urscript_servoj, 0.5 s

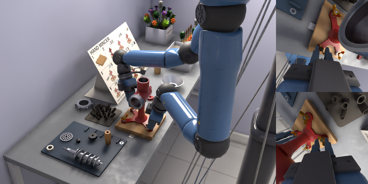R joints -7 21 62 17 -105 -52, 460 -107 57, -40 23 -89, 77 -44 -46, 20. L joints -46 -16 106 -6 -69 61, 328 -10 58, 32 -19 -93, 19 -95 26, 20. Torso joints 845. Base. Camera -40 945 901, 34 -76 -55, -91 -42 1
servoj([-0.1218, 0.3641, 1.0763, 0.2932, -1.8258, -0.9077]) # right
rq_move(200) # right
servoj([-0.8033, -0.2779, 1.8547, -0.1082, -1.2062, 1.0612]) # left
rq_move(200) # left
set_torso([0.845])
set_base([0.000, 0.000, 0.0000])

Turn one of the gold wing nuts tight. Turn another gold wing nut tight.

servoj([-0.1266, 0.3676, 1.0705, 0.2859, -1.8197, 0.1806]) # right
rq_move(202) # right
servoj([-0.8012, -0.2790, 1.8559, -0.1067, -1.2093, 0.0388]) # left
rq_move(201) # left
set_base([0.000, 0.000, 0.0003])
